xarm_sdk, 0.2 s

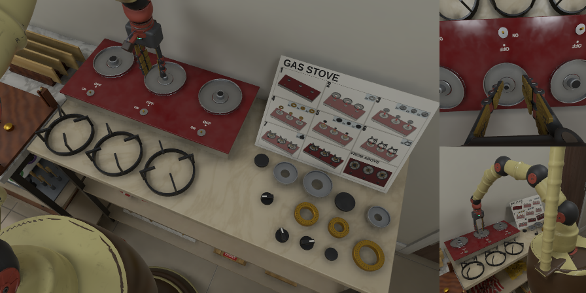R 721 165 996, 1 1 -100, 1 100 1, 46. Base. Camera 111 -328 1790, 46 20 -87, 38 -92 -1
arm.set_servo_cartesian([721.0, 165.2, 996.3, 179.3, 0.5, 179.2])
arm.set_gripper_position(298)
base.move(0.0, 0.0, 0.0)

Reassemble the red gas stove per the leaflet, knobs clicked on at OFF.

arm.set_servo_cartesian([708.5, 111.2, 1000.4, 180.0, 0.2, 179.4])
arm.set_gripper_position(498)
